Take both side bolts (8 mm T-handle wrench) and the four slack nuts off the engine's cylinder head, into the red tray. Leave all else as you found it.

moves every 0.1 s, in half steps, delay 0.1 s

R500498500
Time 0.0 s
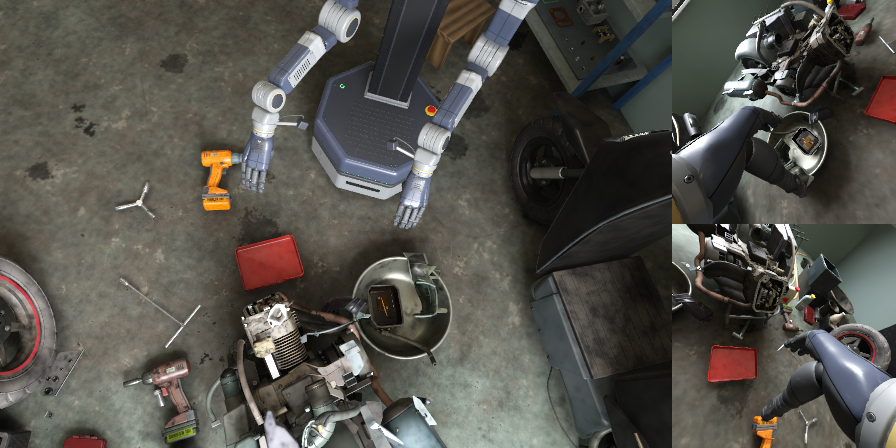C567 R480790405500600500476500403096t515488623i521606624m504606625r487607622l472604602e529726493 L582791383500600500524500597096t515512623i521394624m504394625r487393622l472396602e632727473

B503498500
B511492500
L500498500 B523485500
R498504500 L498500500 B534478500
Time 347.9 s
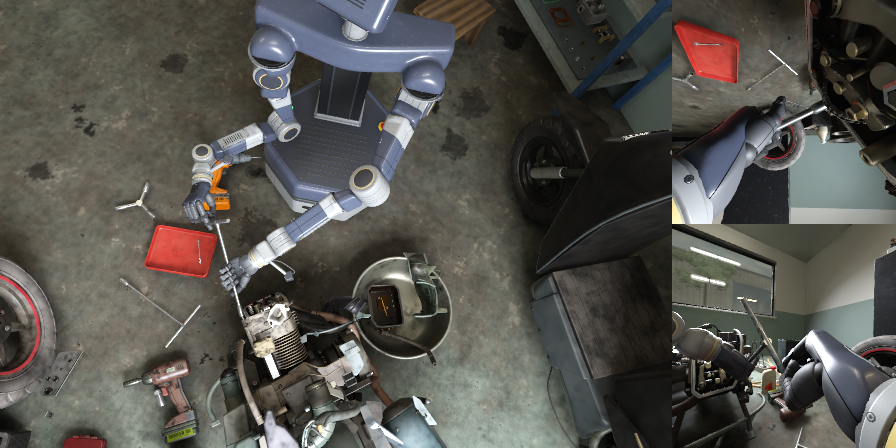C567 R440817372538543418460428443000t521544581i516554626m506544575r490541567l478539560e492825472 L451821321434486426541411480000t554400578i523453557m505455553r488458547l471458544e554765386

Ri503482494
Ri502485494
R506502499i502486495
R492504495
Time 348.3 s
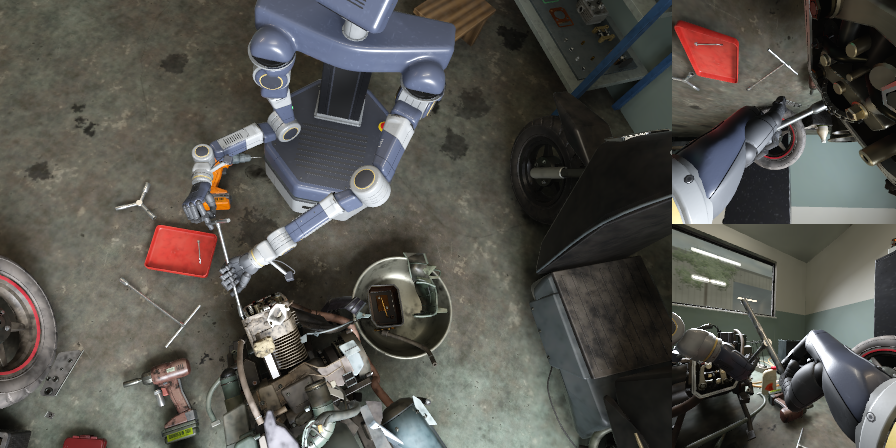C567 R441817372538543418460428443000t521544581i517551625m506544575r490541567l478539560e492825472 L451821321434486427541411480000t554400578i523453557m505455553r488458547l471458544e554765386

R479504490i502487495
R471502485i503486494
R468496482i502488495
R472490483i501490495e451498505
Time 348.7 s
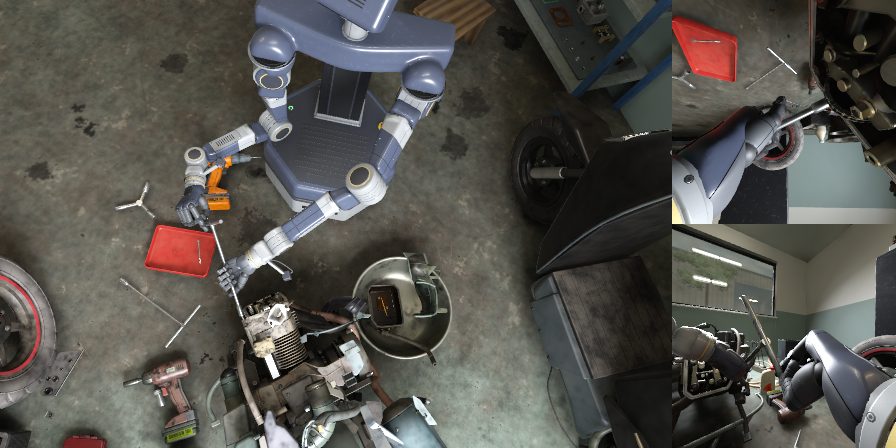C567 R435818369539543419461428443000t521544581i520544623m506544575r490541567l478539560e484825472 L449821321435486425541411481000t554400578i523453556m505455553r488458547l470458544e551765388

R476482497i498493497
R474478517i499494497
R474470535i500496498
R474468550i500498499
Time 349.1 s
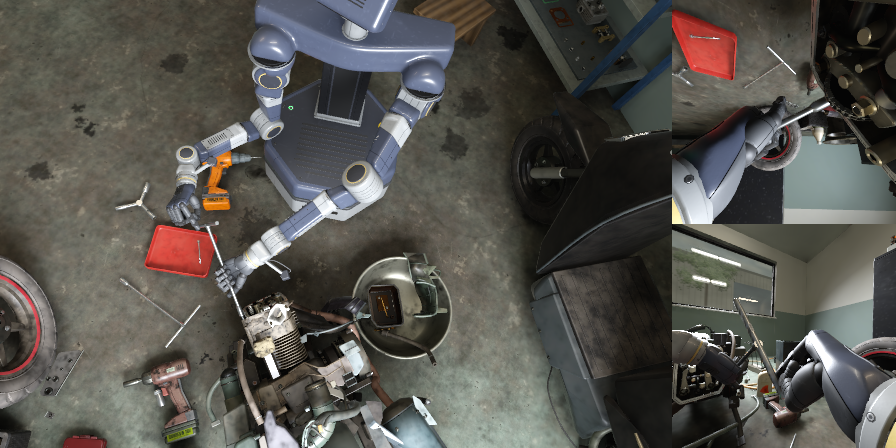C567 R429814370539543419461428443000t521544580i518540622m506544575r490541567l478539560e477825473 L449821320437488423542411480000t554400578i523453556m505455553r488458547l470458544e549765389

R476470550i499503501
R479476544i499505502
R487482529i499506503
R497490512
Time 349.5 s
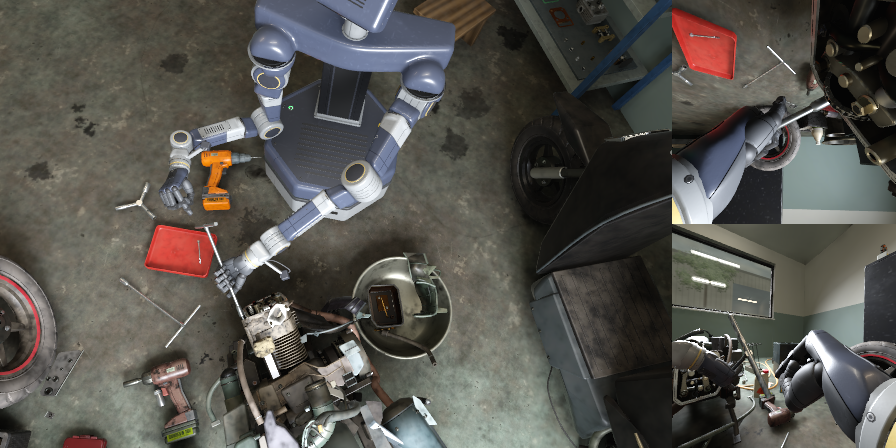C567 R424809380538543418461428443000t521544581i518543623m506544575r490541567l478539560e477825473 L449821319438488423542411480000t554400578i523453556m505455553r488458547l470458544e548765389

hold
Ri500502501
Ri500502501
hold
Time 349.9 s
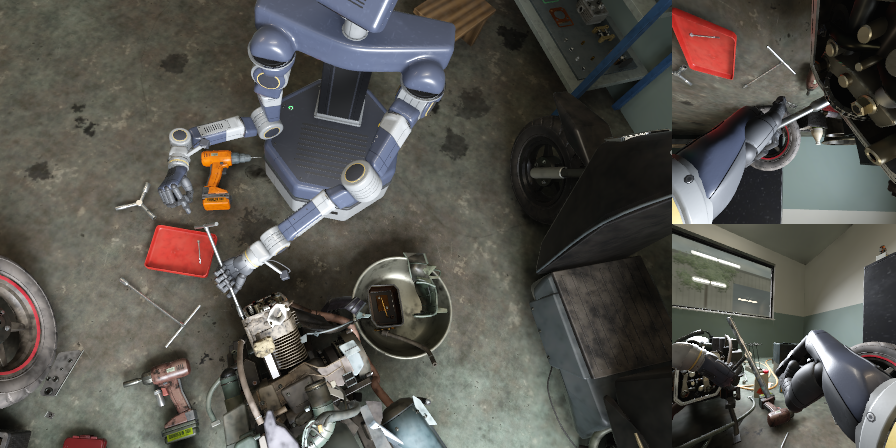C567 R424808380539543419461428443000t521544580i518547624m506544575r490541567l478539560e477825473 L449820319438488423542411480000t554400578i523453556m505455553r488458547l470458544e548765389

hold
hold
hold
hold
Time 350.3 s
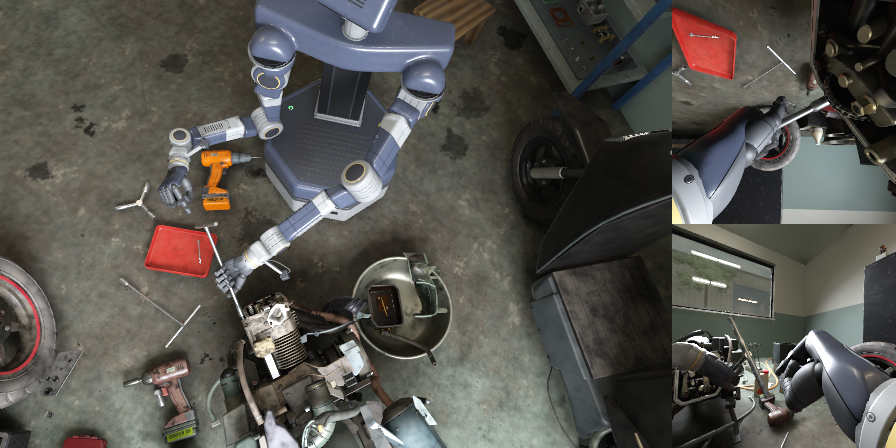C567 R424808380539543419461428443000t521544581i518547624m506544575r490541567l478539560e477825473 L449820319438488423542411480000t554400578i523453556m505455553r488458547l470458544e548765389

hold
hold
hold
hold
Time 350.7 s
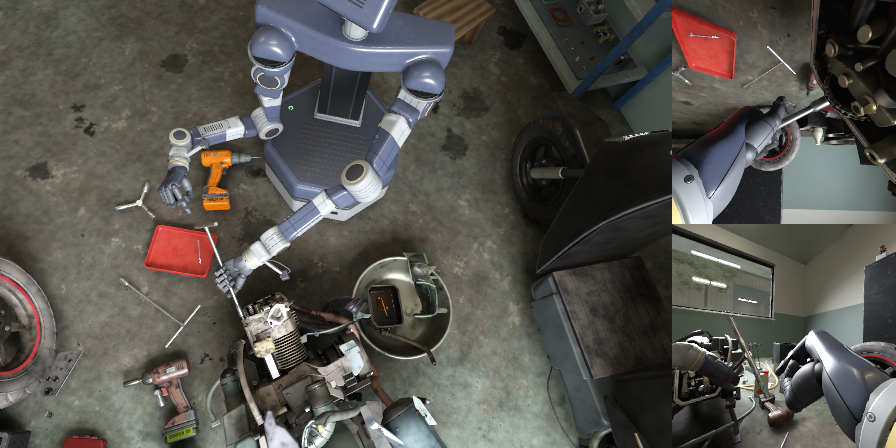C567 R424808380539543419461428443000t521544581i518547624m506544575r490541567l478539560e477825473 L449820319438488423542411480000t554400578i523453556m505455553r488458547l470458544e548765389

hold
hold
hold
hold
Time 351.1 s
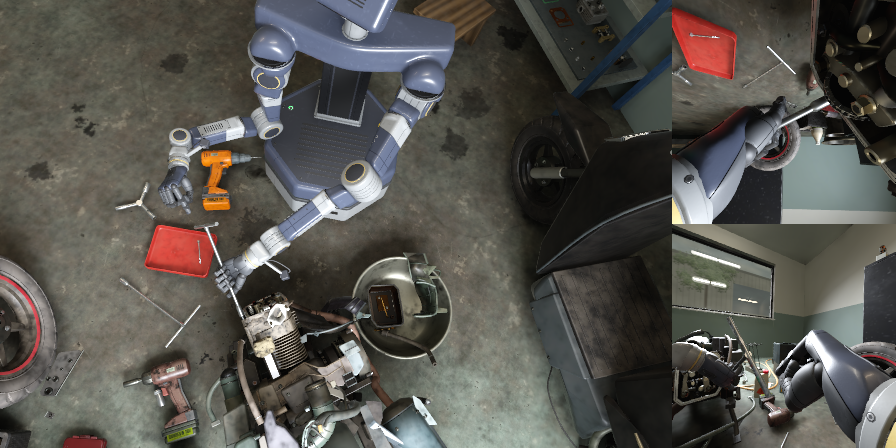C567 R424808380539543419461428443000t521544581i518547624m506544575r490541567l478539560e477825473 L449820319438488423542411480000t554400578i523453556m505455553r488458547l470458544e548765389

hold
Ri499502501
Rt507507504i498515504m500500507r500499501
Rt521522508i499548502m498514535r500499517l500499508
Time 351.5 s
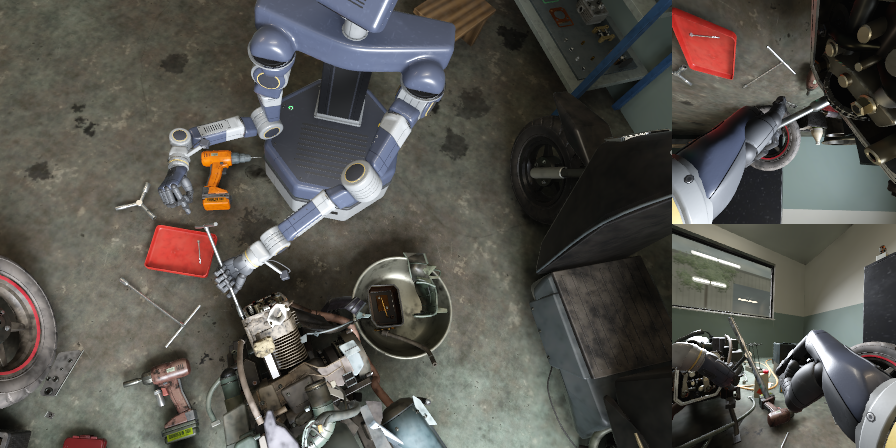C567 R424808380539543419461428443000t521545581i517549625m506544575r490541567l478539560e477825473 L449820319438488423542411480000t554400578i523453556m505455553r488458547l470458544e548765389

Rt530535505i503575486m497559550r497528548l496509530
Rt528541495i506576469m498602519r494581543l486546543
Rt514539484i509550469m500587492r494597511l481577519
Ri508521482l485567495
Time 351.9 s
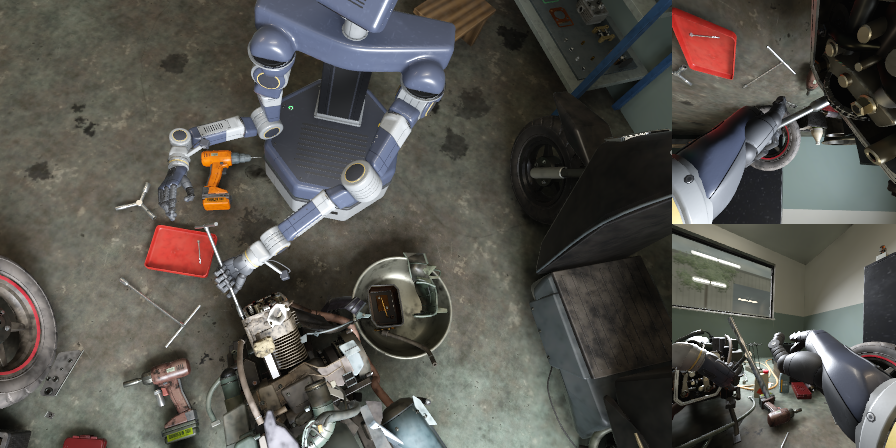C567 R424808380539543419461428443028t557586586i520632609m503626621r485595621l467566603e477825473 L449820319438488423542411480000t554400578i523453556m505455553r488458547l470458544e548765389

Rt495512491i505503496m501511491r499522487l495533485
Rt496502499i501489508m501498501r500505496l501509493
Rt503498501i498468515m501478511r501490506l502498502
Rt507494504i497450508m500454511r502467511l505482509
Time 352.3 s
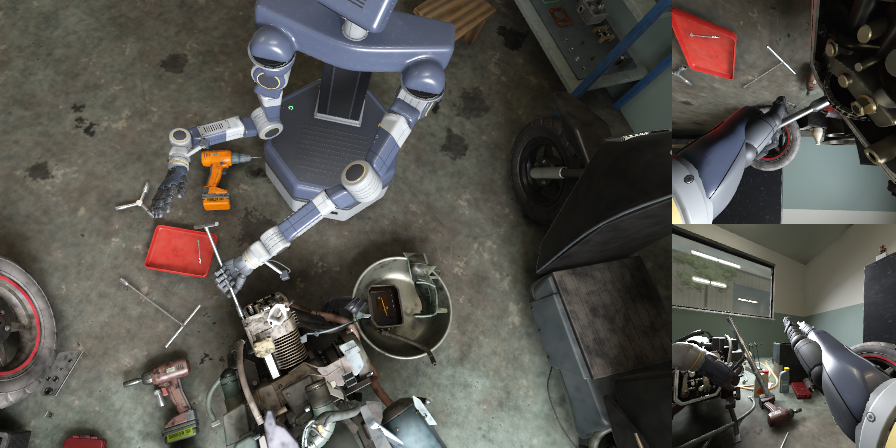C567 R424808380539543419461428443021t555604574i526634605m504645609r483638604l459617590e477825473 L449820319438488423542411480000t554400578i523453556m505455553r488458547l470458544e548765389

Rt508493504i498454497m500449503r503450504l507463507
Rt505495504i499475493m500464494r502459496l507462499
Rt503497502i500492496r501476491l504474492
Ri500497498m500493495
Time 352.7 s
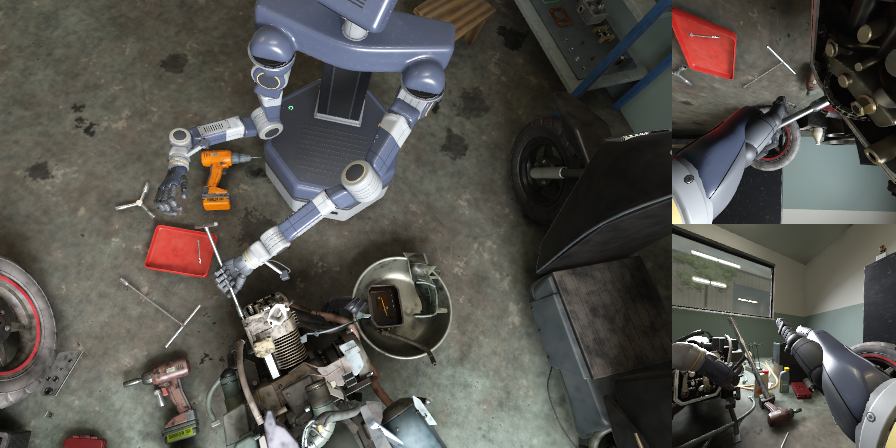C567 R424808380539543419461428443000t564596579i523583607m505588614r486584609l468576596e477825473 L449820319438488423542411480000t554400578i523453556m505455553r488458547l470458544e548765389

Rl501496497
hold
hold
R502496500502498496500
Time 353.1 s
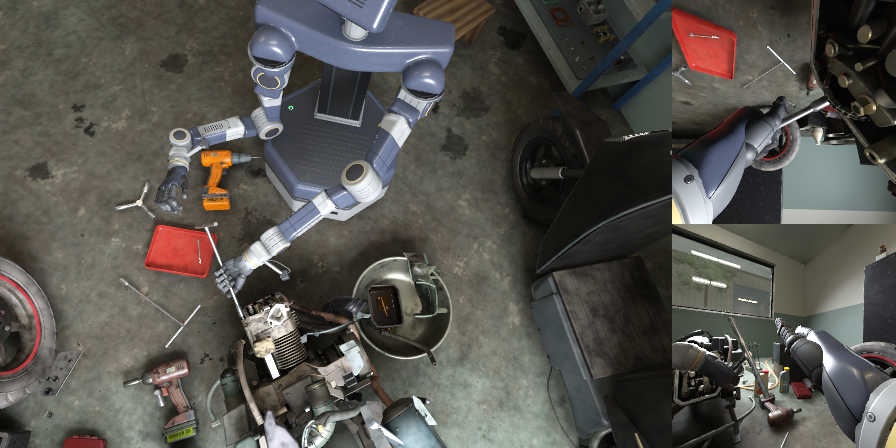C567 R424808380539543419461428443000t565596580i523580605m505584611r486578606l469569591e477825473 L449820319438488423542411480000t554400578i523453556m505455553r488458547l470458544e548765389

R504490496507494493500
R509482491513488487500
R513476487518484482500
R516472486521482478500
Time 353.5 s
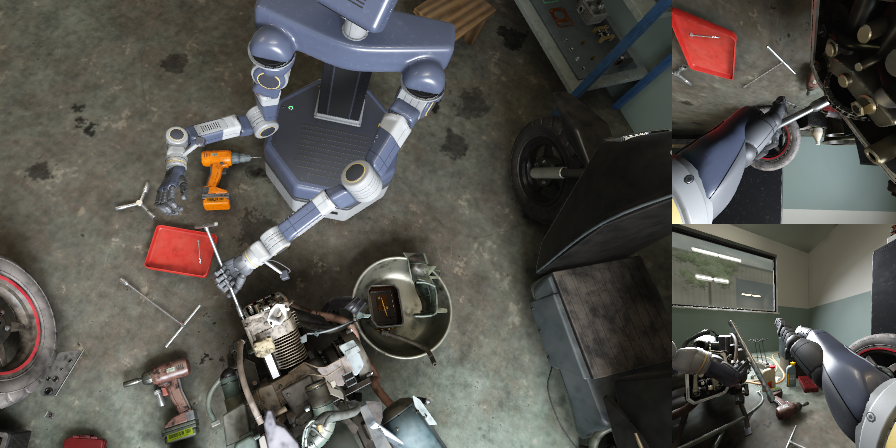C567 R426806379547546425459435435000t565596580i523580605m505584611r486578606l469569591e473824473 L449820319438488423542411480000t554400578i523453556m505455553r488458547l470458544e548765389

R518472484521480478500
R518474482521480478500e431480506
R518476482521480478500
R518476482521482478500
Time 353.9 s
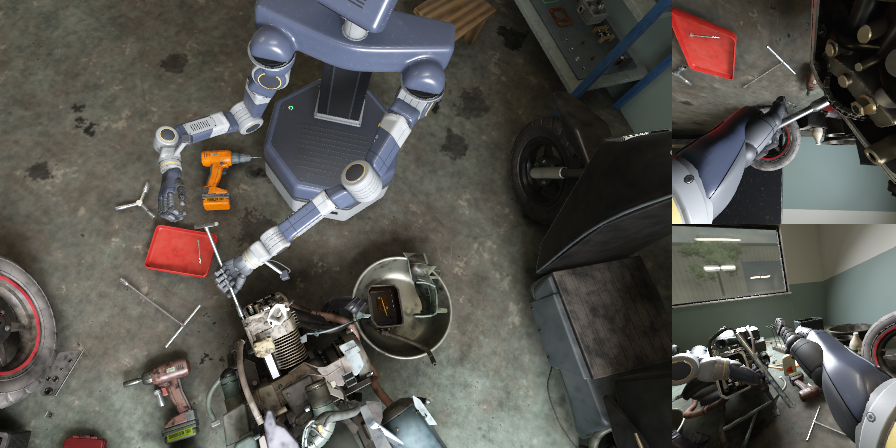C567 R430801376565547441461454420000t565596580i523580605m505584611r486578606l469569591e460821474 L449821319438488423542411480000t554400578i523453556m505455553r488458547l470458544e548765389

R519476478521482478500
R521476476521480478500
R521480474521480478500
R523482472521480478500
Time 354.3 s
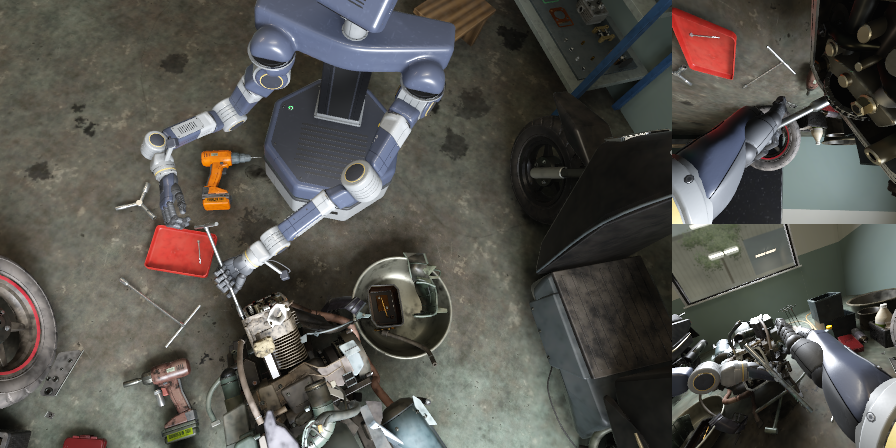C567 R435796371581543459468474409000t565596580i523580605m505584611r486578606l469569591e446815472 L449820319438488423542411480000t554400578i523453556m505455553r488458547l470458544e548765389

R523482470521482478500
R527484471520482480500
R531486473518484482500
R535492478514486483500
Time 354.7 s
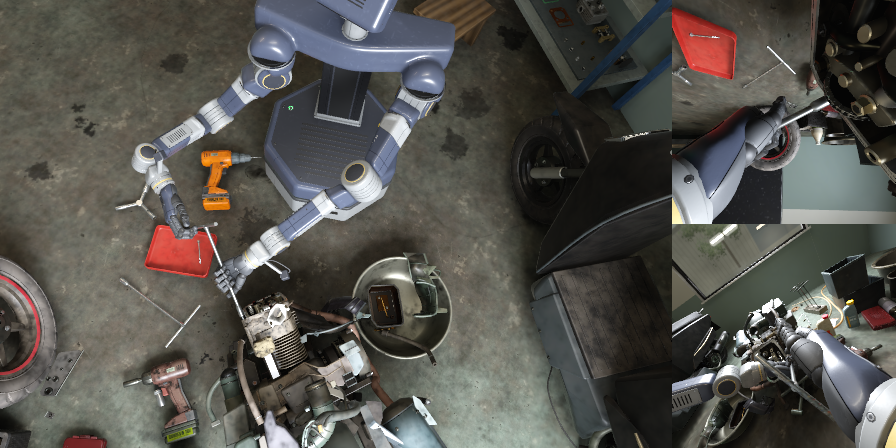C567 R441792366591534478479493403000t565596580i523580605m505584611r486578606l469569591e436808465 L449821319438488423542411480000t554400578i523453556m505455553r488458547l470458544e548765389

R542498483511490487500
R552504488507494493500
R557510492e518514504
R559514498
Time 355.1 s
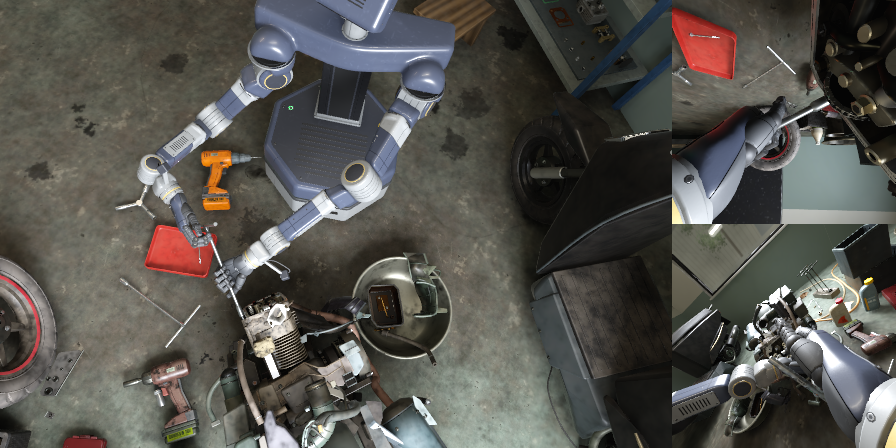C567 R450793362595528486485502401000t565596580i523580605m505584611r486578606l469569591e436807461 L448820319438488423542411480000t554400578i523453556m505455553r488458547l470458544e548765389

R554512504500500500500
R542508507
R523504509
R509502509
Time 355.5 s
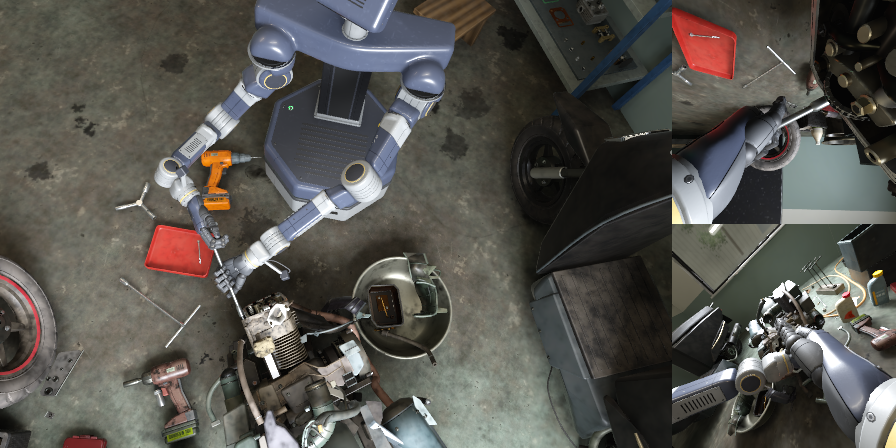C567 R460795363595527486485502401000t565596580i523580605m505584611r486578606l469569591e441811463 L449821319438488423542411480000t554400578i523453556m505455553r488458547l470458544e548765389

hold
hold
Ri500498499m500497499r500498499l500497499
Ri499487493m500485492r501487492l501489493
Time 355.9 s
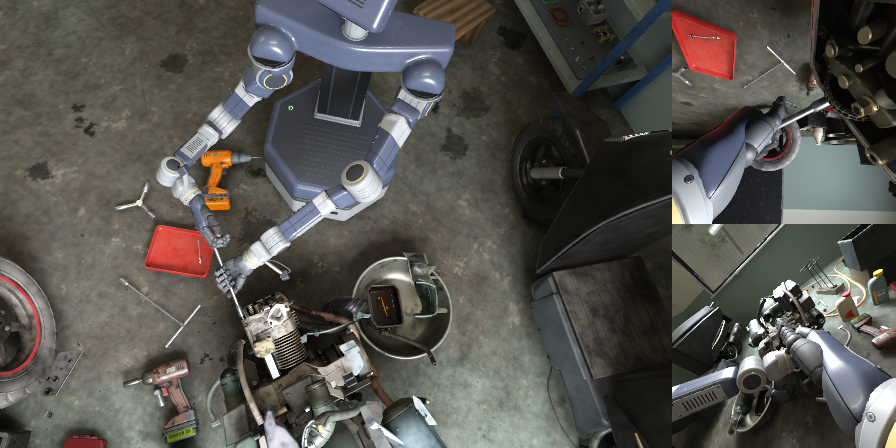C567 R461795364595527486485502401000t565596579i523580605m505584611r486578606l469569591e442812464 L449821319437488423541411480000t554400578i523453556m505455553r488458547l470458544e548765389

Ri499487493r501487492
Ri500488492m500487491r501488491l501491492
Ri500490491m500489490r501489490l501492492
Ri500492490m500490489r500491490l501493491
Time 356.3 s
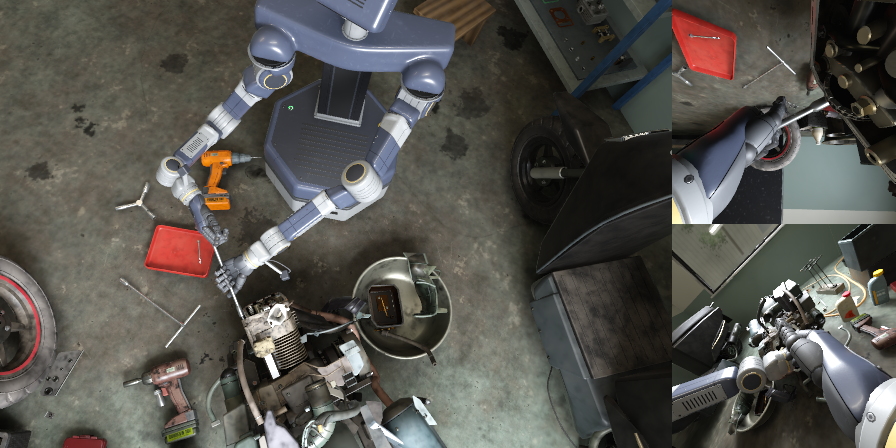C567 R461795364595527486485502401000t565596579i523565596m505566600r488563595l470556582e442812464 L449821319437488423541411480000t554400578i523453556m505455553r488458547l470458544e548765389

R504498500i500493490m500492489r500492489l501494491
Ri500494490m500494489r500494489l500496491
Ri500494490m501493488r500494489l500496491
Ri500494489m500493488r500494488l500496491
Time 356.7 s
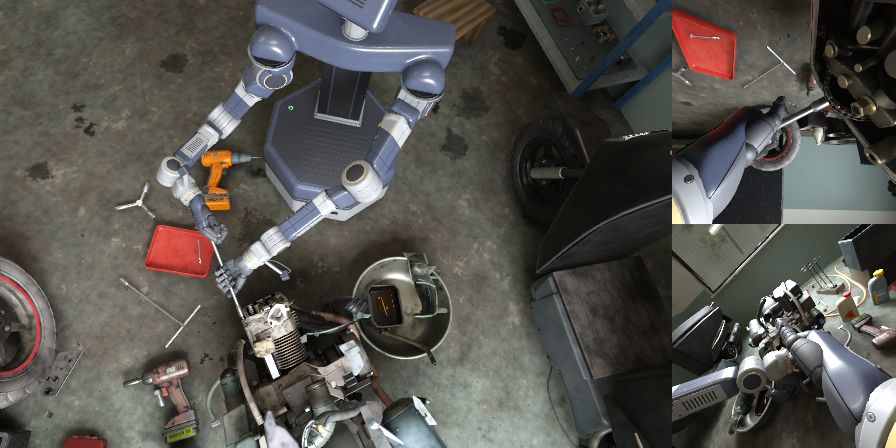C567 R461795364595527486485502401000t565596579i522555582m505556585r488552580l471549570e442812464 L449821319437488423541411480000t554400578i523453556m505455553r488458547l470458544e548765389

Ri500495489m500494488r500495488l500496491
Ri500500499m500500501r500500499l500500499
Ri500501500m500501500r500500501l500500501
Ri500500499m500500499r500500499l500501500
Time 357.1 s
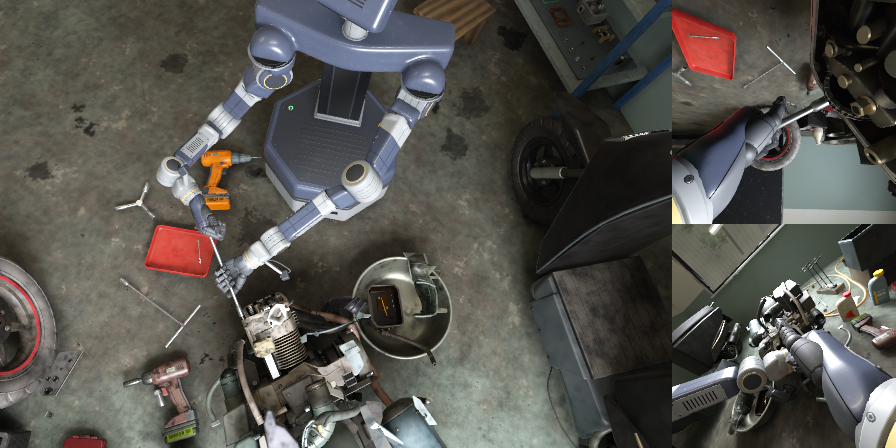C567 R461795364595527486485502401000t565596579i523551573m505550576r488547571l471545562e442812464 L449821319437488423541411480000t554400578i523453556m505455553r488458547l470458544e548765389

Ri500500498m500500498r500500499l500500499
Ri500500498m500500498r500500498
Ri500500498m500500497r500500498l500500499
Ri500500497
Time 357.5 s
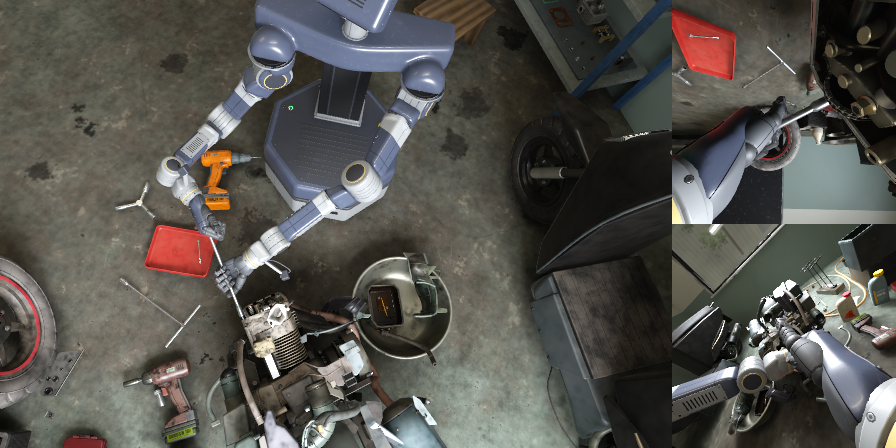C567 R461795364595528486485502401000t565596579i523551571m505550573r488547569l471546562e442812464 L449821319438488423542411480000t554400578i523453556m505455553r488458547l470458544e548765389

Ri500500497m500500497r500500497
hold
Ri500500498m500500497r500500498l500500499
Ri500500497m500500497r500500498
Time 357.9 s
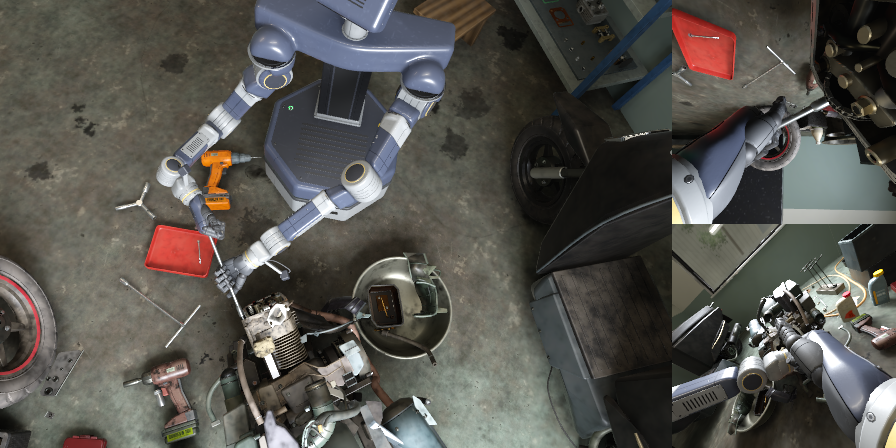C567 R461795364595528486485502401000t565596579i523550569m505550570r488547566l471546561e442812464 L449821319438488423542411480000t554400578i523453556m505455553r488458547l470458544e548765389

Rm500500497r500500498
Ri500500497m500500497r500500498l500500499
Ri500500496m500501496r500500496l500500498
Ri500500496m500501496
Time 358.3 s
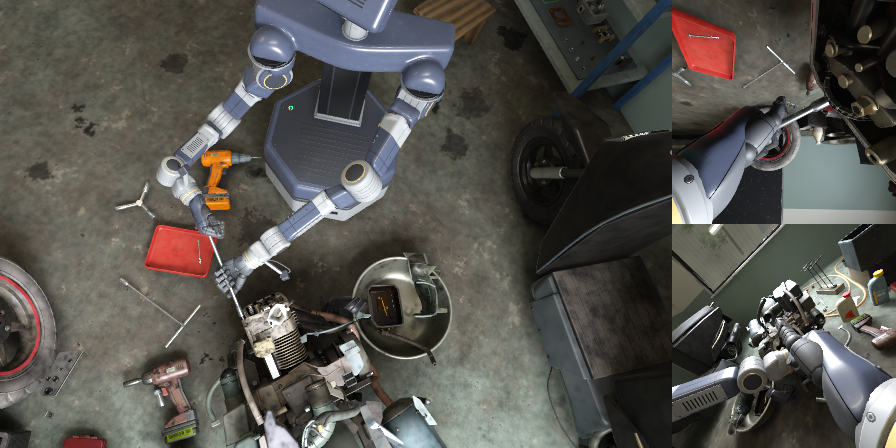C567 R461795364595528486485502401000t565596579i522550566m505550566r488547563l471546560e442812464 L449821319438488423542411481000t554400578i523453556m505455553r488458547l470458544e548765389

Ri501501496m500501496r500501497l500500498
Ri501501496m500501496r500501497l500500498
Ri500501496m500501495r500501497
Ri500501496r500501496l500500498
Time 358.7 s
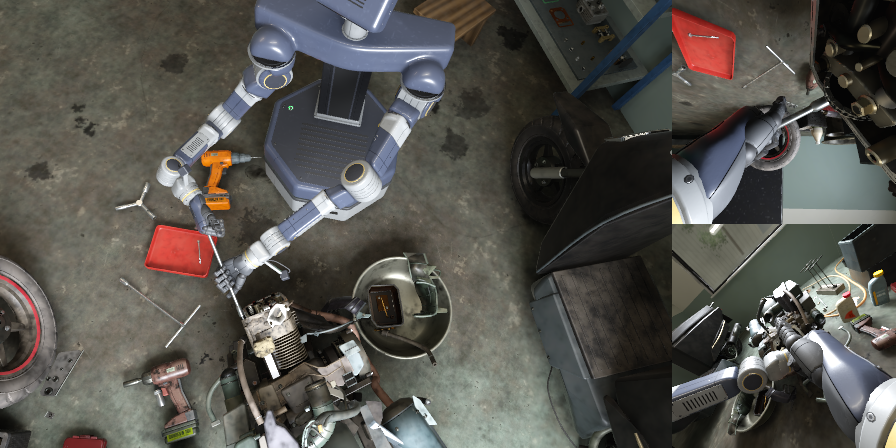C567 R461795364595528486485502401000t566595579i523549561m505550563r488547560l471546557e442812464 L448821319438488423542411481000t554400578i523453556m505455553r488458547l470458544e548765389

Ri500501496m500501495
R502500502500498504500i500501496r499501496l500500498
R504506504494492515500m500501496
R505512509487486525500i500501497m500501496r500501497
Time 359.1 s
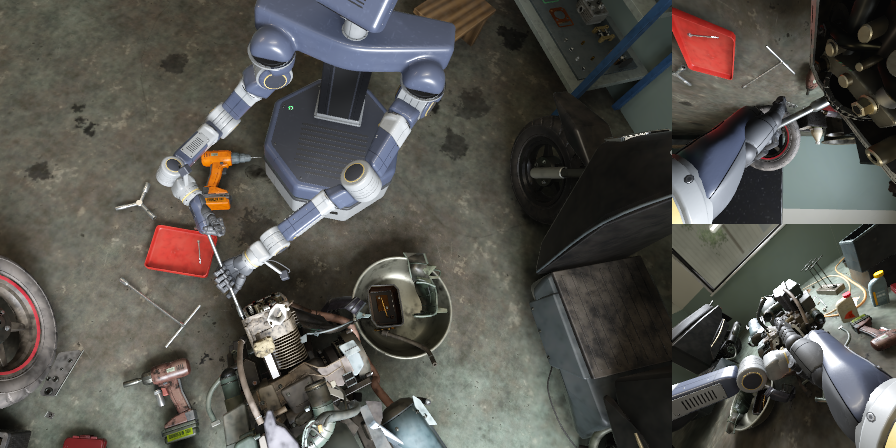C567 R461796364594530487486501401000t567595579i523548559m505548560r488546557l471545555e442812463 L448821319438488423542411481000t554400578i523453556m505455553r488458547l470458544e548765390

R503514508485484529500i500501498m500501498r500501498
R503512506485484530500m500501498r500501498
R503512506484484532500m500501498l500500499
R501510506485484530500i501502497m500502496r500502496l499502497
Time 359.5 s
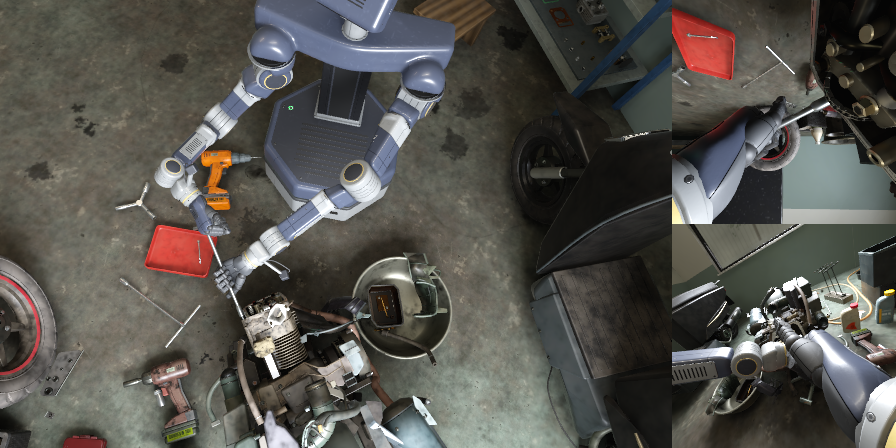C567 R461800365588547493498490401000t567594580i523548558m505547558r488544557l471544556e440811462 L448821319438488423541411481000t554400578i523453556m505455553r488458547l470458544e548765390

R504506504487486523500m500502496l499503496
R502502502492492515500m500502496
Ri500502497m500502496
Rm500502496
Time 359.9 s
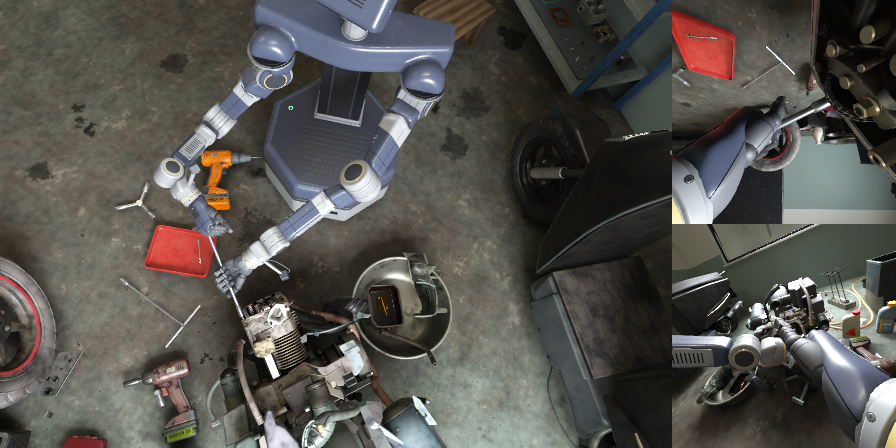C567 R461802366585553495503486401000t566595580i523547558m505546556r488543556l472542558e439810462 L448821319438487423541411481000t554400578i522453556m505455553r488458547l470458544e548765390

R502498500494492513500
hold
R504496500494492515500
hold
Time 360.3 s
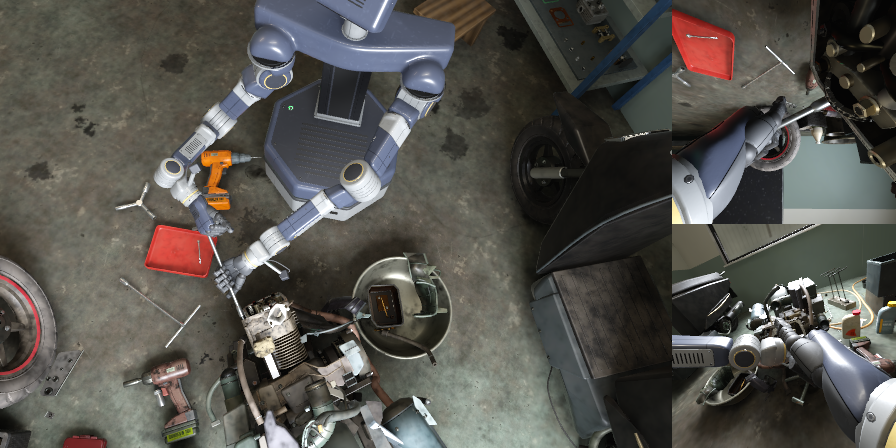C567 R461802366585553495503486401000t566595580i523547557m505545554r488543556l472542558e439810462 L448821319438487423541411481000t554400578i523453556m505455553r488458547l470458544e547765390

Rr499503495
R504498500492490517500e482486496
R504502502489488523500
R504506502489484529500
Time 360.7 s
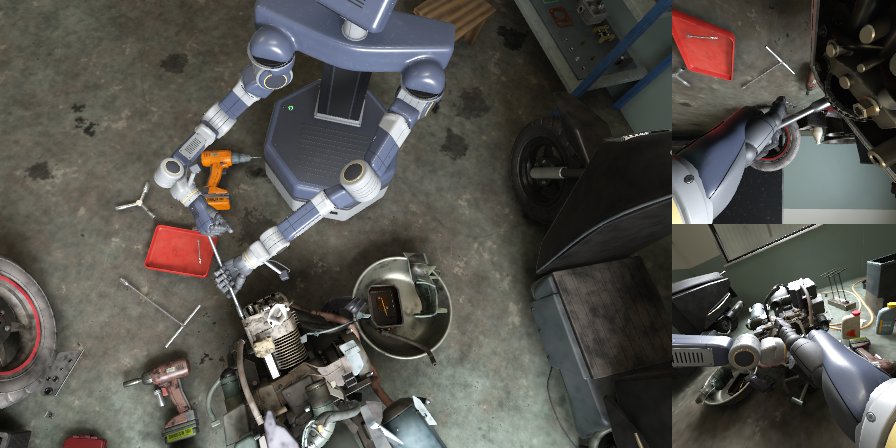C567 R461802366584554495503485401000t566595580i523547557m505545554r488542556l472542558e439810462 L448821319438487423541411481000t554400578i523453556m505455553r488458547l470458544e547765390

R506508505486482535500 L506486501
R506510505484480538500
R508510505483478542500 L504484498
R510510505483476544500
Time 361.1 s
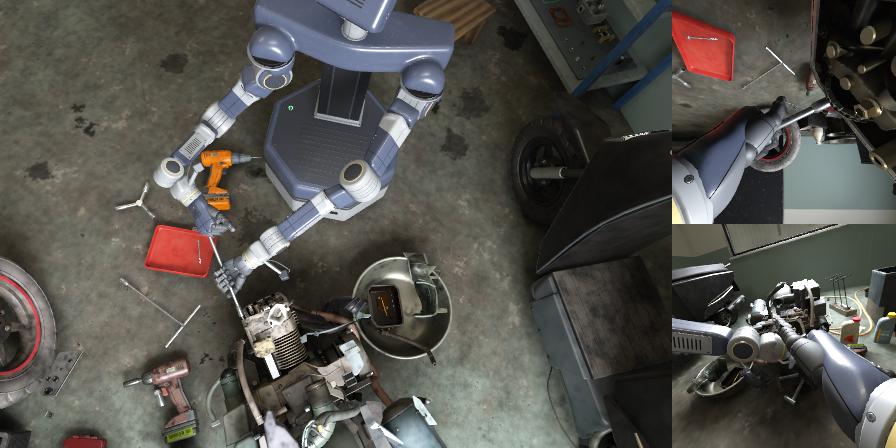C567 R460805367579561495509480402000t565595580i523547557m506544554r489540558l473543562e438809463 L448822320437487423541411482000t554400578i522453556m505455553r488458547l470458544e548765390

R510512505483476546500t496502500
R510512505482474550500
R510512505482474554500t496502499
R512510503482474554500t497501499
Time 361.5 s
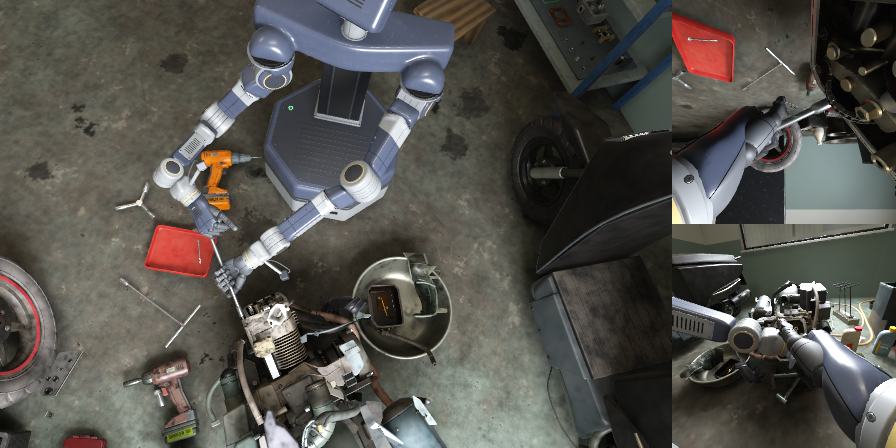C567 R459807368572569496518475405000t562597580i523547557m506543555r490537561l475542566e438809462 L448822320437487424541410482000t554400578i522453556m505455553r488458547l470458544e548766390

R514508504484476553500t497501499
R516506504487478549500t496502499
R516502502t496502499
Rt496501499r497511493
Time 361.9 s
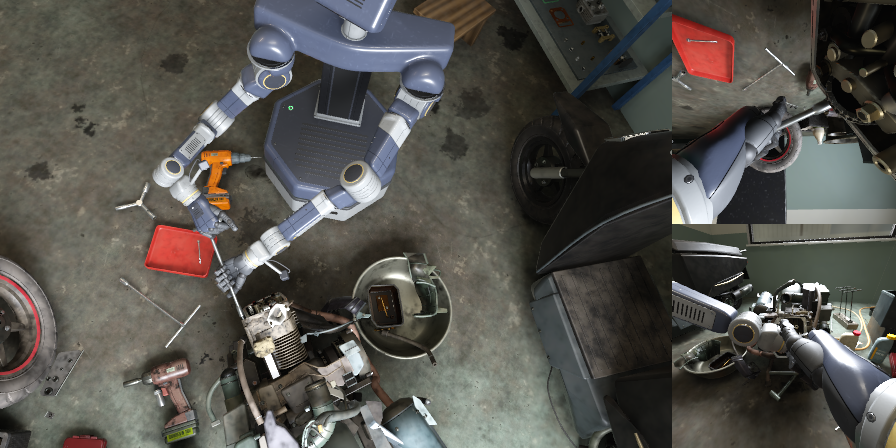C567 R458809369567574495522474406000t557599578i523547557m506542553r490535554l476542569e438809463 L448823320436486424540410482000t554400578i522453556m505455553r488458547l470458544e548766390

Rr497510494
R520500500r497509495
hold
Rr498507497
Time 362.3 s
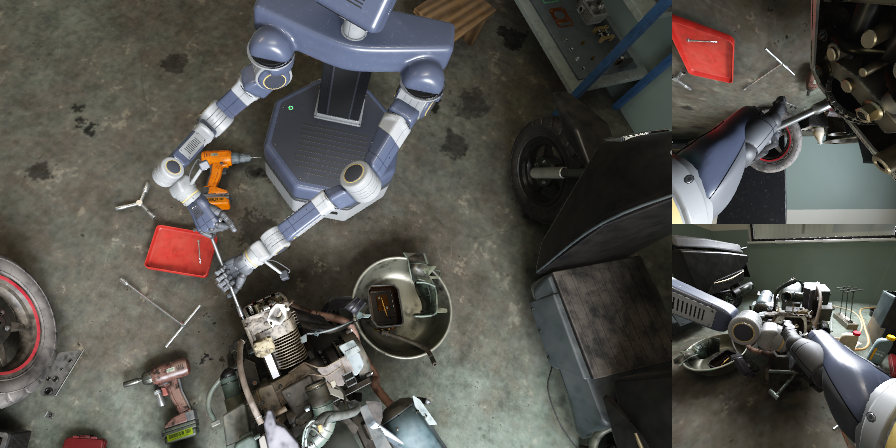C567 R458809369566575496523474406000t554600577i523547557m506542552r490538549l477542570e437808462 L448822320436486424540410482000t554400578i522453556m505455553r488458547l470458544e548766390

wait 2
R520498500490482535500
R520494498493484529500
R521490496496490522500
R521488496500494514500 L505478494
